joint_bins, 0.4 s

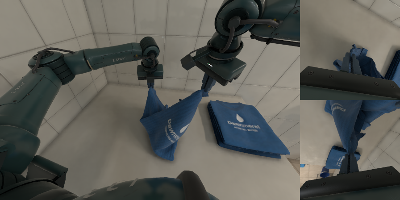R joints 116 24 -91 101 -84 95 -58, 458 -61 1142, 33 -7 -94, 68 71 18, 3. L joints 96 35 -87 92 -104 88 -105, 562 168 1040, 34 7 -94, 32 -95 4, 6. Torso joints 403. Base. Head 18 40. Camera 110 26 1341, 73 24 -64, 31 -95 0

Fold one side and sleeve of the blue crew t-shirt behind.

136 142 131 124 123 131 132 4 143 144 137 147 126 144 171 17 128 128 128 128 128 128
